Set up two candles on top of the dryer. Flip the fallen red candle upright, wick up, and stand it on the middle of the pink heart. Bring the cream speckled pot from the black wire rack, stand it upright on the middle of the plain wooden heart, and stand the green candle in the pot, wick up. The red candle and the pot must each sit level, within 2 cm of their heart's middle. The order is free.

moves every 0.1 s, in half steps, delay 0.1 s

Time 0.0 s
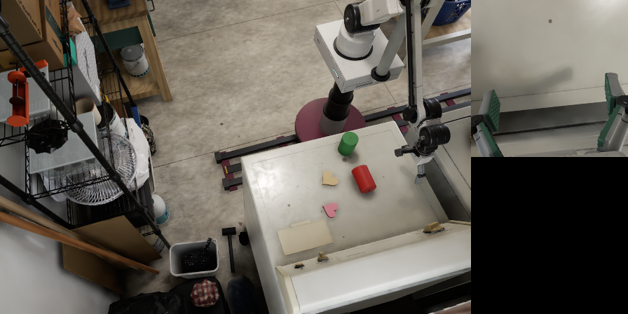C562 R669846417500600500472500596126e650713515

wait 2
R497500500 B500500501
B501500502
R494500500500502500500 B502500503
R494500500 B502500504
R492500500500502500500 B502500504
R492500500500502500500 B502500505
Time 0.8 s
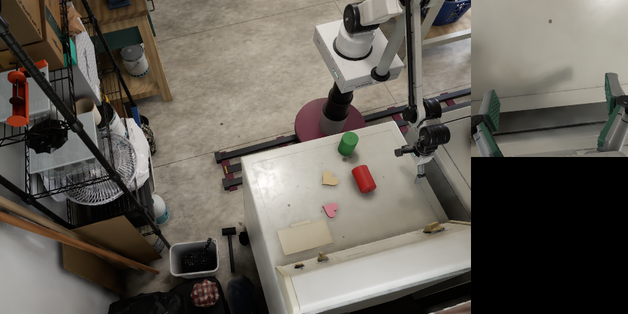C562 R669846417500600500472500596126e649713515

R490500499500504500500 B503500506
R487500499 B504500508
R487500499500504500500 B504500509
R484500499500504500500 B505500509
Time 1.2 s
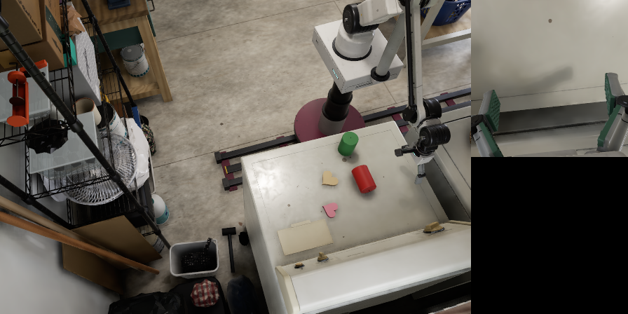C562 R669846417500600500472500596126e648712514

R483500498500506500500 B505500510
R480500498500506500500 B505500511
R480500498500506500500 B506499511
R479500499500506500500 B506499512
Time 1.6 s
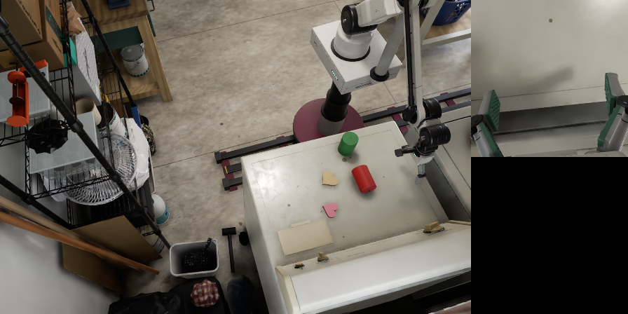C562 R669846417500600500472500596126e647712514

R476500499500506500500 B507500513
R479502496500506500500 B507500514
R477500498500506500500 B508499515
R472498498500508500500 B508499516
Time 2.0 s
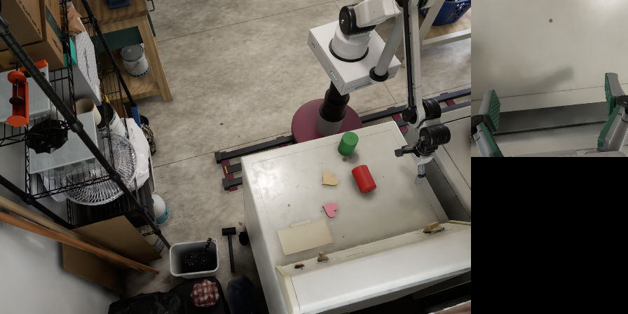C562 R669847417500600500472500596126e645712513

R473500496500508500500 B508499517
R472500495500508500500 B508499517
R472500498500508500500 B509499518
R470500496500508500500 B510499518
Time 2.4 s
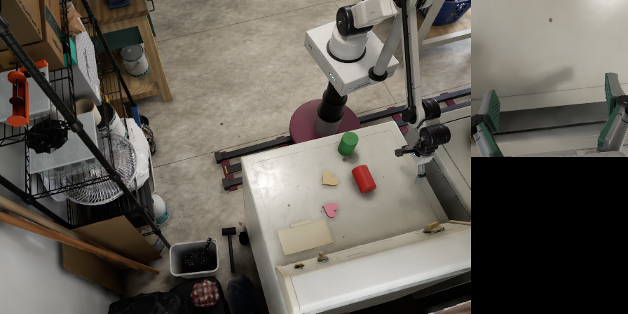C562 R669846417500600500472500596126e644712513

R469500495500510500500 B510498519
R469500495500510500500 B510498520
R469500495500510500500 B511498520
R469502492500510500500 B511498521
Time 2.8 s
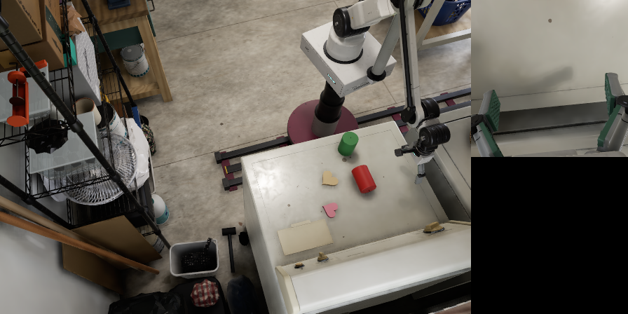C562 R669846418500600500472500596126e642712512

R465500494500510500500 B511498521
R466498492500510500500 B511497522
R467500491500510500500 B512497523
R463498492500512500500 B513497523
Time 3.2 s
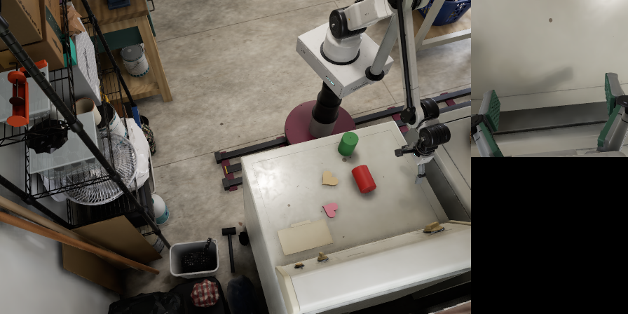C562 R669847417500600500472500596126e639712511

R464502491500512500500 B513496523
R463500492500512500500 B512496524
R464500491500512500500 B512496524
R466500487500512500500 B513496524
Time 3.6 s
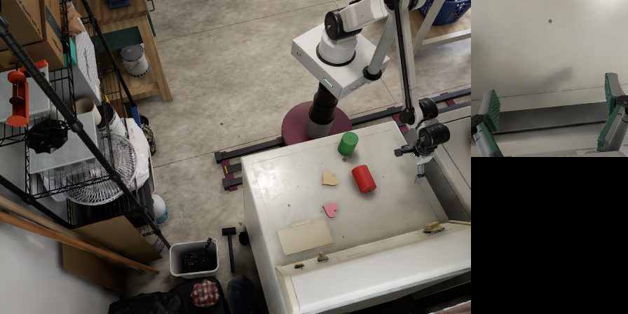C562 R669846418501600500472500596126e636711510

R462500488500512500500 B513495525
R463500487500512500500 B513495525
R463500489500512500500 B513495525
R464500485500512500500 B513494526
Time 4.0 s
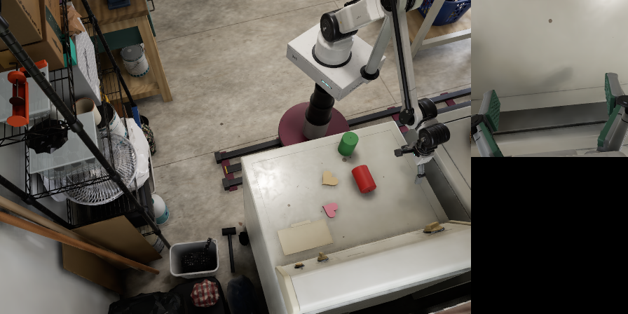C562 R669846417501600500472500596126e633711509

R463500487500512500500 B513494526
R462498485499512501500 B513494526
R463502481501512501500 B513494526
R462498485500512500500 B513493526
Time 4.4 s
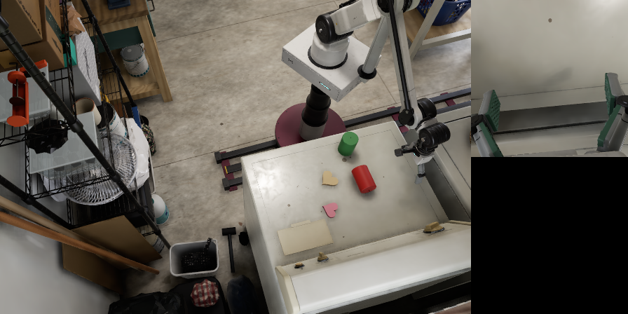C562 R669847417500600500471500596126e629711507

R464500482500514500500 B513493526
R463500481500514500500 B513493526
R464502479500514500500 B513492526
R463500481500512500500 B513492526
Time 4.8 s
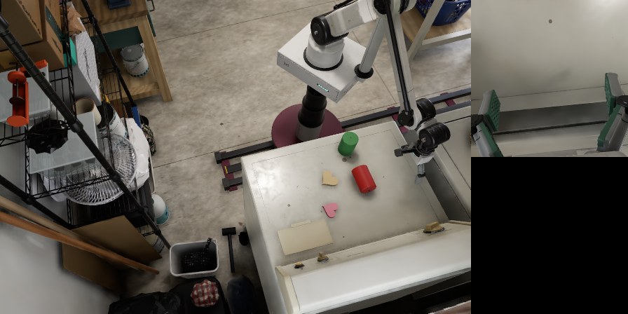C562 R669846417500600500472500596126e627712506

R463500481500512500500 B512492526
R464500479500512500500 B512492526
R466498481500512500500 B512492526
R464500477500512500500 B512491526
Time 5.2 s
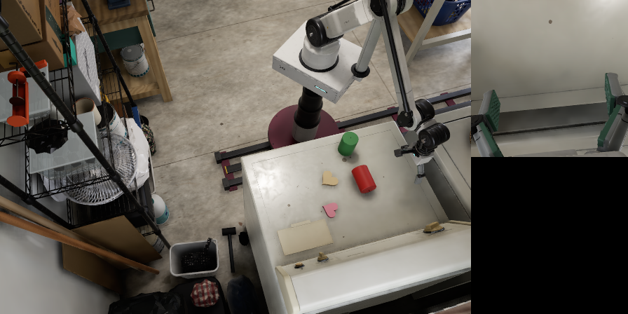C562 R668846418500600500471500596126e623712505

R466500478500512500500 B511491525
R466500478499512501500 B511492525
R467502477500512500500 B510492525
R467502477500512500500 B510491525
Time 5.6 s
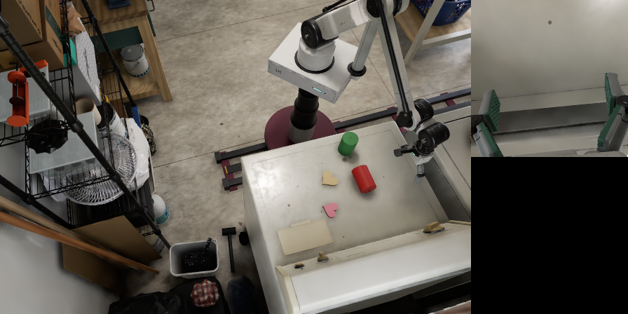C562 R668846417500600500471500596126e620712504

R466498478500512500500 B510491524
R466500475500512500500 B510491524
R468500475500512500500 B509491523
R468500478500512500500 B509491523
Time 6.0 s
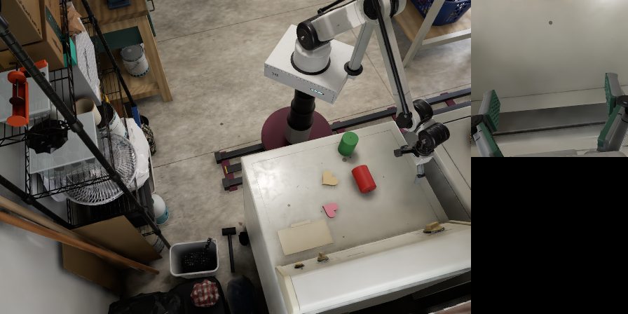C562 R668846417500600500471500596126e617713503

R470500477500510500500 B509491523
R471500475500510500500 B508491522
R471498478500510500500 B508492522
R470500477500510500500 B508492521
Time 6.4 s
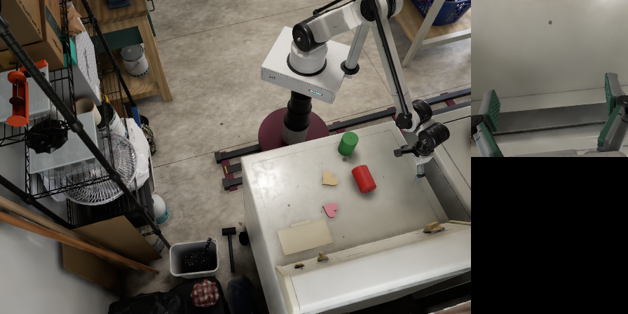C562 R668846417500600500471500596126e615713502

R473502474500510500500 B507491520
R471500478499510501500 B506492520
R474500478499510501500 B506492520
R475502476500510500500 B506492519
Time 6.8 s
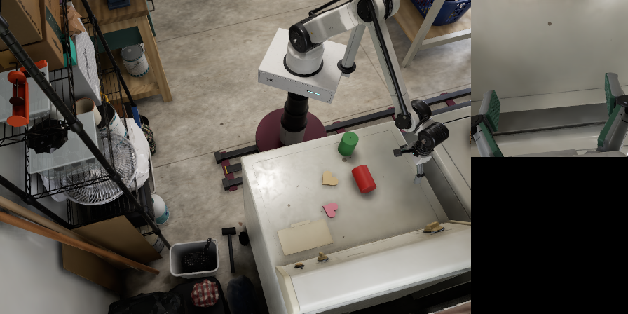C562 R668846417500600500471500596126e612713501

R474498481500510500500 B506493518
R474500478500508500500 B505493517
R480502478500508500500 B505493516
R478498482500508500500 B505493516
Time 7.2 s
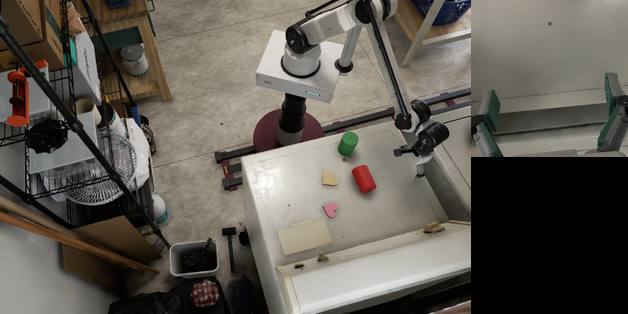C562 R668847417500600500472500596126e610714500

R480500478500508500500 B504494515
R481500482500506500500 B504494514
R481500482500506500500 B504494513
R481500482500506500500 B503494513
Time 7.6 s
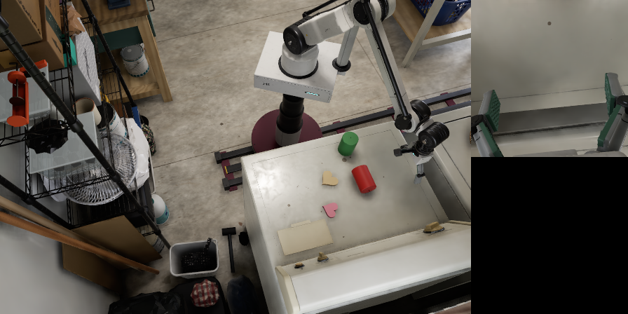C562 R668846418500600500472500596126e609714499

R483500483500506500500 B503495512
R486500486500506500500 B503496511
R486502483 B503496510
R487498488500504500500 B502496509
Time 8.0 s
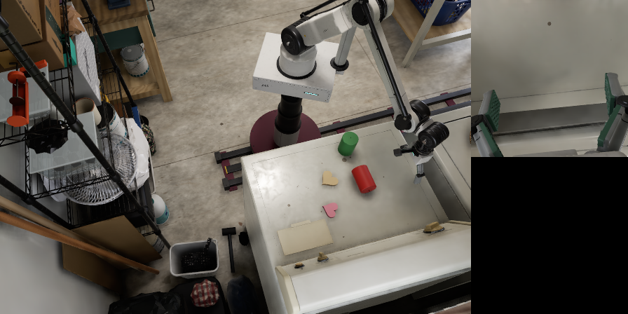C562 R667847417500600500472500596126e607715498

R488500489500504500500 B502496509
R490500490500504500500 B502497508
R491500489500504500500 B502497507
R491500492 B501498506
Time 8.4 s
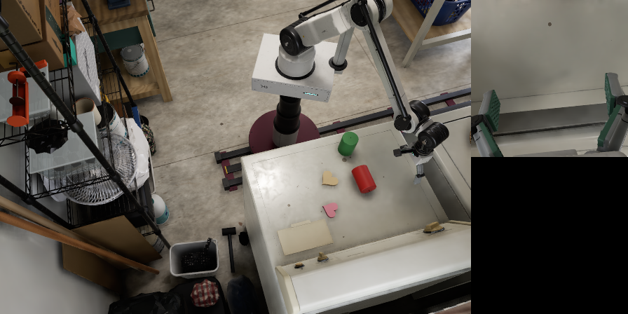C562 R667846417500600500472500596126e606715498

R493500493 B501498505
R494502494500502500500 B501498504
R496500496
B500499502
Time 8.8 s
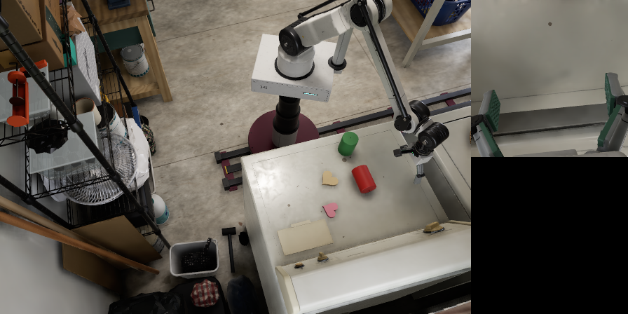C562 R667846417500600500471500596126e606715498

R499500496
R499500499
hold
R500500500
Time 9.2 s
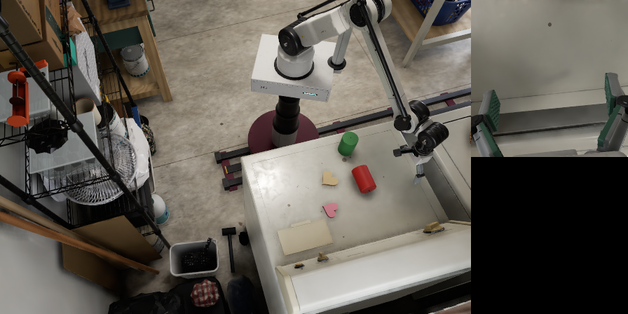C562 R667846417500600500472500596126e606715498

hold
hold
hold
hold
R491494497501492499471
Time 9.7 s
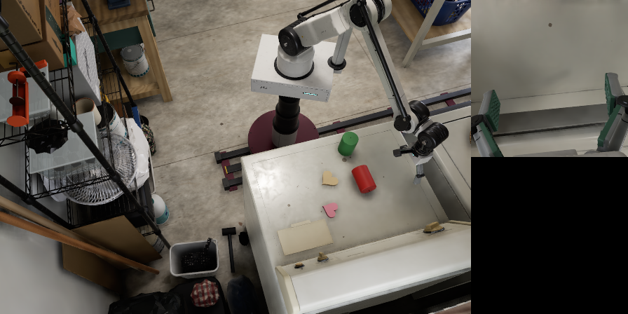C562 R667846417500600500472500596126e606715498

R484490496504482499500
R474484492507472496500
R470480491507466496500
R467478488508460494500
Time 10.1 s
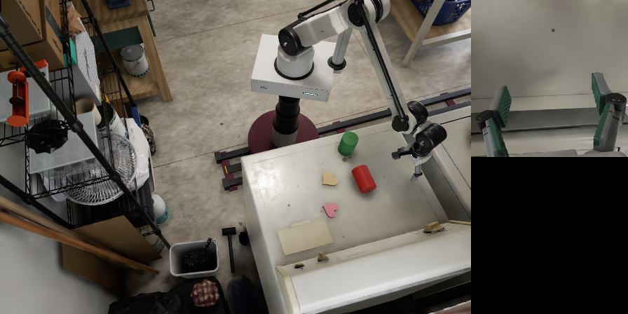C562 R664845416501600503461498592098e604714498

R464474488508458494500
R463474489510456496500
R462474488510456496500
R462476488511456494500
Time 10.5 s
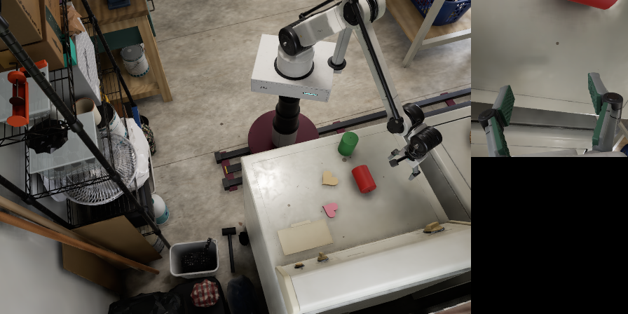C562 R657840414503600509436495577097e599712497

R462476488511456494500
R462474488511456494500
R462474488510456496500
R462474488508456494500
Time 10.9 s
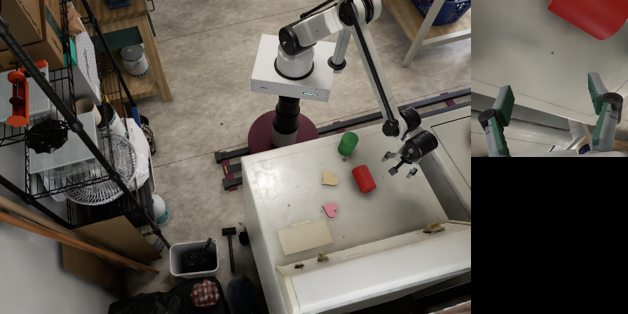C562 R652836412503599516420493560097e597712496

R462474488508456494500
R462474488510456496500
R462474488510456496500
R462476485510456496500
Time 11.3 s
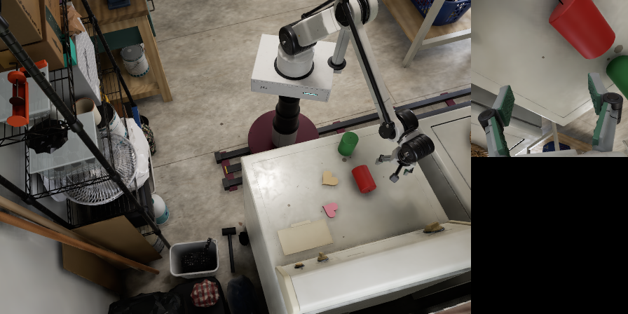C562 R645831410502598522407493536097e594712495

R462476488510458496500
R459476488510458496500
R459476488511456494500
R459478491511456494500
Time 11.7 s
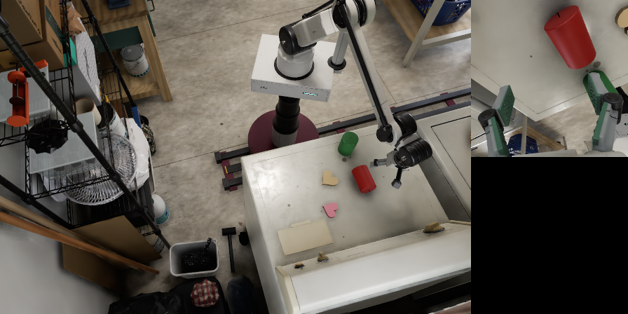C562 R638827408498596527401495511097e592712493

R460480489510458496500
R462486491508462497500
R465492494507466496500
R470504499506474497500
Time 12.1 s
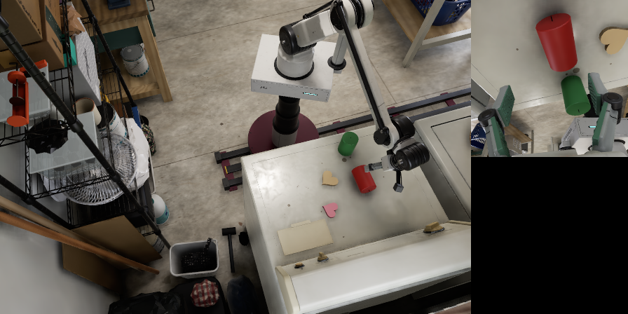C562 R631824406494595532401498486097e590713491

R477516503504482499500
R486516506
hold
hold
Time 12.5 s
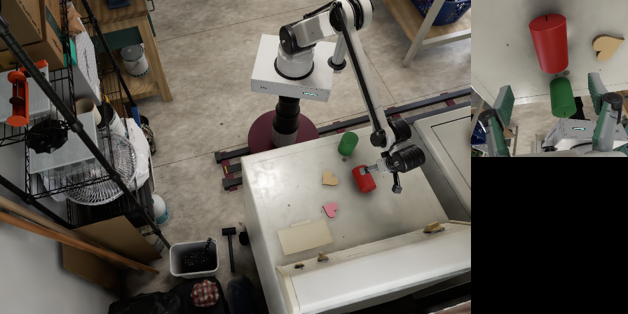C562 R628826407492594533403500476097e589713490

R500500500
hold
R501504499
R501520490
R501540482
R501562470
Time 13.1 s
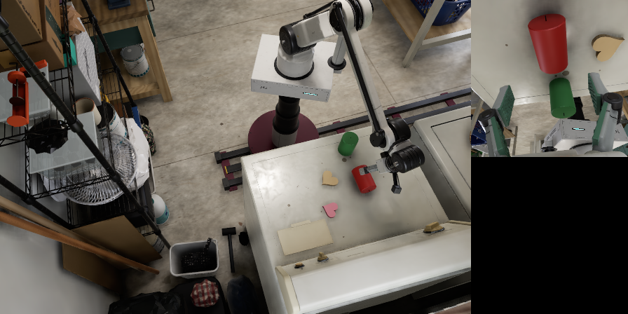C562 R627827407491594533403500476097e589714490

R501578465
R499590469499500499500
R500596477
R497592497
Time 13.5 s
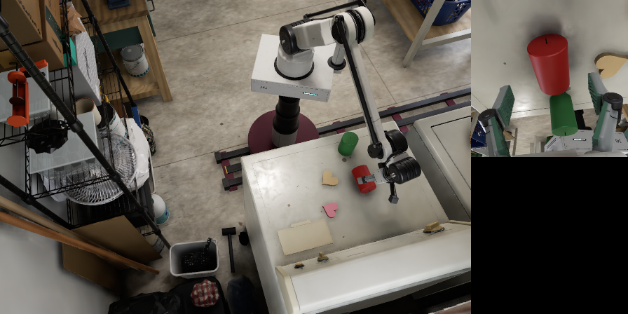C562 R628839401492594533403500476097e592721482

R496582513
R495566520
R496552518
R497532511
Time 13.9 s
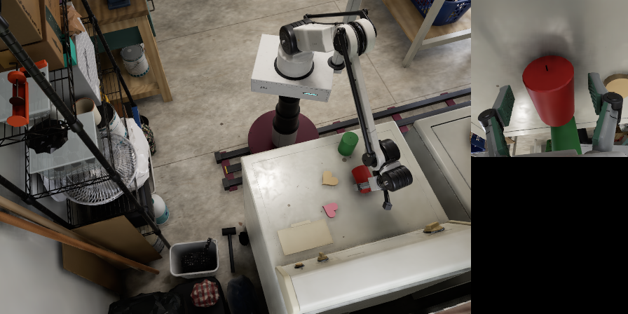C562 R627855402492594533403500476097e594728476

hold
hold
hold
hold
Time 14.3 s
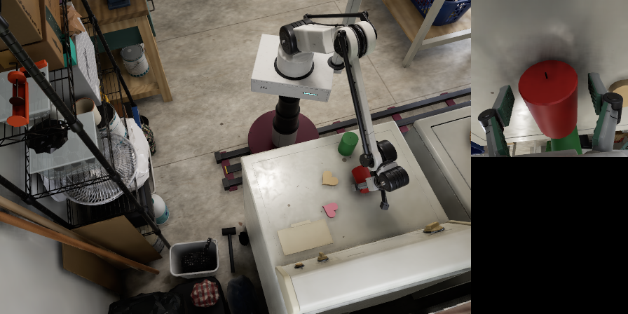C562 R627858403492594533403500476097e594729476

R500500500500500500460
R500500500500500500460
R500500500500500500460
R500500500500500500460
R500500500500500500460
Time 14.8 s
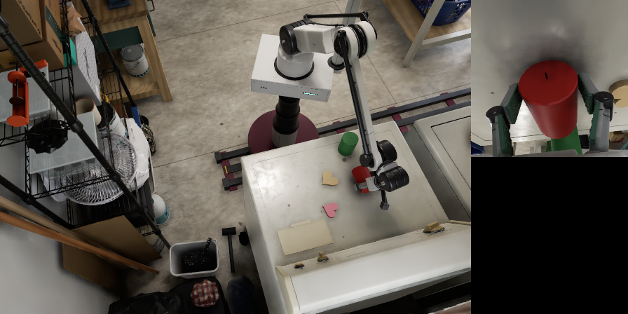C562 R627858403492594533403500476069e594729476

R500500500500500500490
R500500500500500500490
R500500500500500500490
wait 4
R500472500
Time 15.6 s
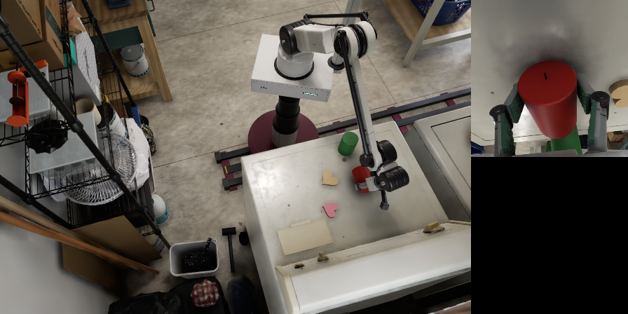C562 R627858403492594533403500476066e594729476

R500448500499498499500
R500434500489494492500
R500438497477490483500
R497444494468486478500
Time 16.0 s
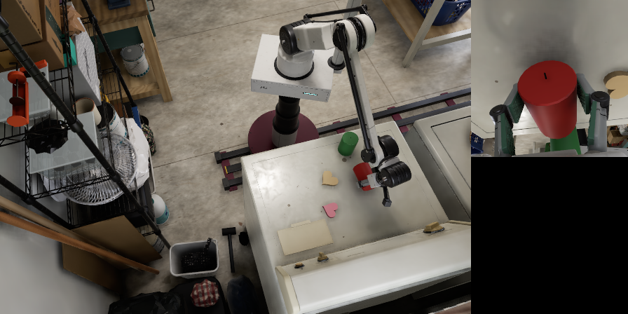C562 R627850403494595529404502474066e593724479

R493444493466486475500
R487448488464484474500
R480452483463484472500
R471458481461484474500
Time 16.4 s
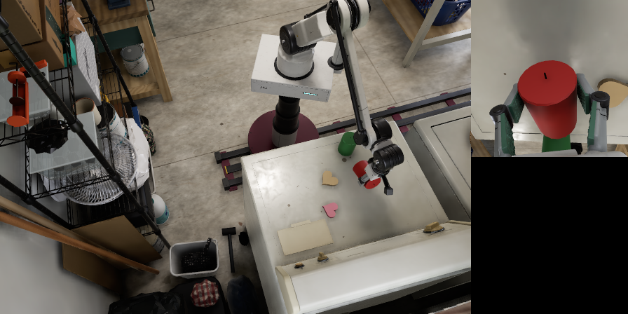C562 R625841401506599509407509464066e586712491

R467464479461484474500
R461472477461484474500
R460478473461484474500
R456486471461484474500
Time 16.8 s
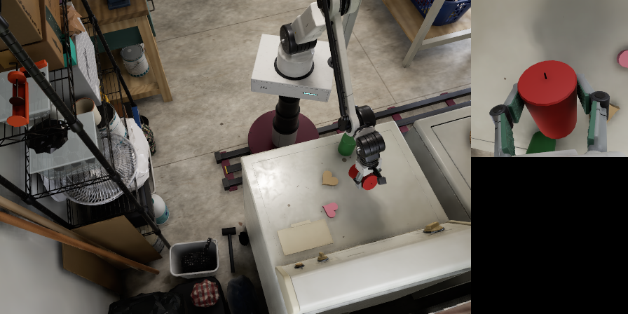C562 R620836398522597488413514452066e579704500

R454490473463484475500
R453494471464484474500
R453494471464484474500
R453496471463484472500
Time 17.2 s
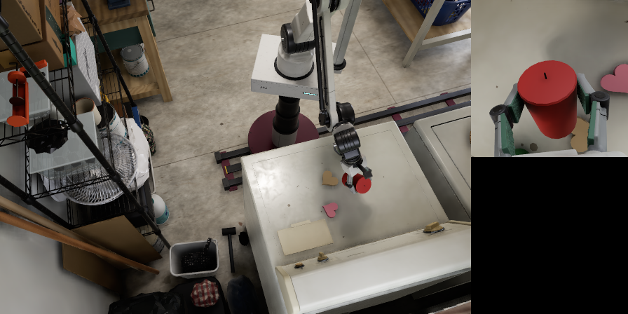C562 R612834393539587470421515441066e572702503

R454496473461484474500
R454496473461484474500
R454496473463484475500
R453496474463484475500
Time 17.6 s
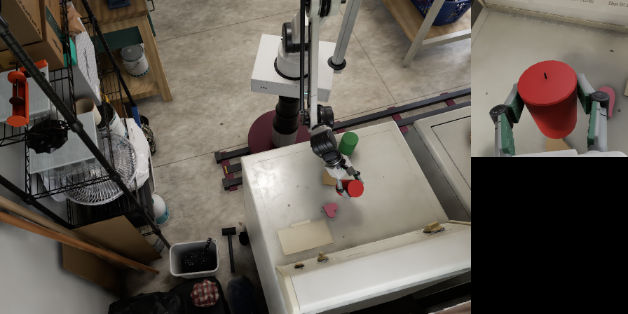C562 R604834388555571456429512430066e566704499

R453496474463484475500
R454498475464484474500
R454500475464484474500
R457504475467484477500
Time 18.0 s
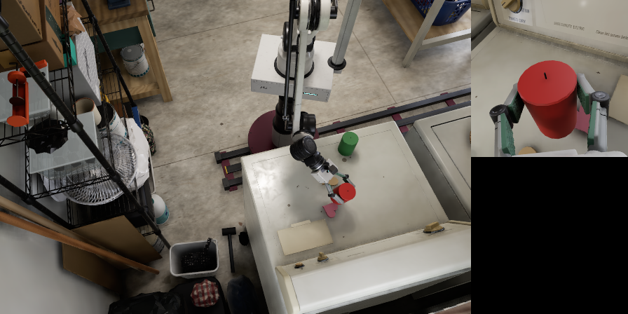C562 R597833383569551449438506422066e559710490

R459510477473488482500
R466524481483492489500
R471534486
R481530490
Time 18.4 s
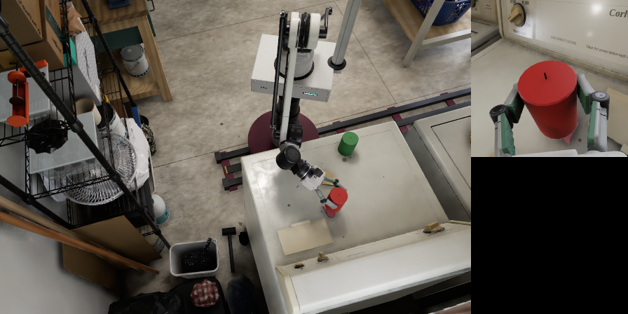C562 R590836379577535447444500417066e551719480

hold
hold
hold
hold
R500500500
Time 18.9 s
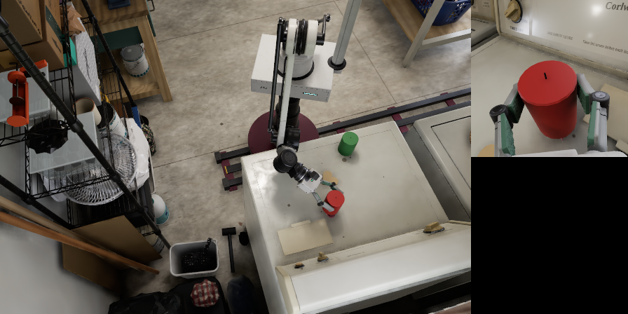C562 R588839378577535447444500417066e550722476

R499504501500500497500
R499508501
R499512501499500496500
R499512501
R500512500499500496500
